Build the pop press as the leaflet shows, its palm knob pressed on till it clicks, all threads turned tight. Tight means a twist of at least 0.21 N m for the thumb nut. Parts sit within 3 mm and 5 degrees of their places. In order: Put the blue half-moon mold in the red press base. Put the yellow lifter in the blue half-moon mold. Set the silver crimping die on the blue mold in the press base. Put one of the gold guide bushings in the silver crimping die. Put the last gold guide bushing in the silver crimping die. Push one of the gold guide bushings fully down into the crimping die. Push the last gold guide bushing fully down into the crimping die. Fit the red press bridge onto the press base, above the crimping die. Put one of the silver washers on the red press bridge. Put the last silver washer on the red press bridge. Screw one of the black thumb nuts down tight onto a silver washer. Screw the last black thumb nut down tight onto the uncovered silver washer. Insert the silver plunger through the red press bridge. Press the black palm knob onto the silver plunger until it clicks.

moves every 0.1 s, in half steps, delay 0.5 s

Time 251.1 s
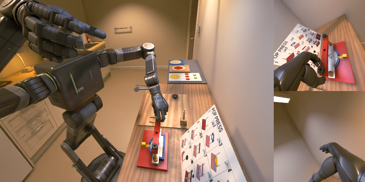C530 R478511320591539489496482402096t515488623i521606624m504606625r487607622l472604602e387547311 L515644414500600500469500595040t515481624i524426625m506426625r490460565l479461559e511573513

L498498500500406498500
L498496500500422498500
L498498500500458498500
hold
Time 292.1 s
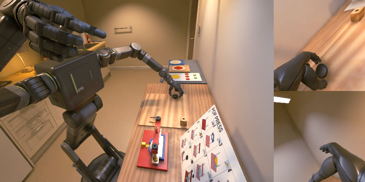C530 R478511320591539489496481402096t515488623i521606624m504606625r487607622l472604602e387546312 L564673513500600500411500546064t515492624i524414625m506413625r490460566l479461560e485579550

Lt500496500i500505500m500505500
Lt500496500i500505500m500505500
Lt500497500i500505500m500505500
Lt500501500i500499500m500505500
Li500499500m500505500
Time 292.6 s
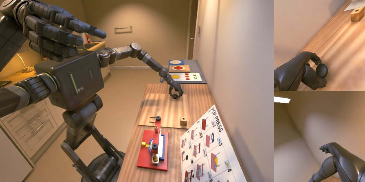C530 R478511320591539489496481402096t515488623i521606624m504606625r487607622l472604602e387546312 L564672513500600500411500546054t515488624i524419625m506417625r490460566l479461560e485579550

Lt500499500i500501500m501500500
Lt500491500i499504500m500501500r500499499l500500499
Lt501484498i499507499m500504498r500500497l501500497
Lt501482497i499508499m500508498
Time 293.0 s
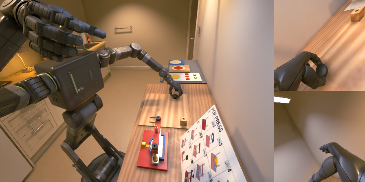C530 R478511320591539489496481402096t515488623i521606624m504606625r487607622l472604602e387546312 L564672513500600500411500546045t515484624i524424625m506424625r490460566l479461560e485579550

Li499509498r500500497l501499497
Lt501483497i499510498m500509498r500500497l501499497
Lr500500497
Lr500500497l500500498
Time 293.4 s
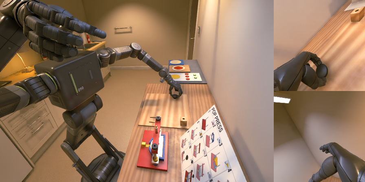C530 R478511320591539489496481402096t515488623i521606624m504606625r487607622l472604602e387546312 L564672513500600500411500546044t515484624i524425625m506425625r490460566l478461560e485578550

hold
Lr500500497l500500498
hold
hold
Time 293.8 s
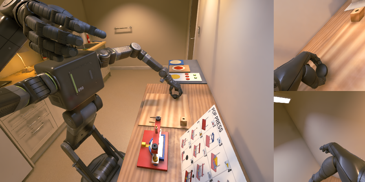C530 R478511320591539489496481402096t515488623i521606624m504606625r487607622l472604602e387546312 L564672513500600500411500546042t515482624i524425625m506426625r490460562l479460556e485578550

L498490498r499499499l500499499
L498482498
L500468498
L498460500r500498499l500499499
L498454498
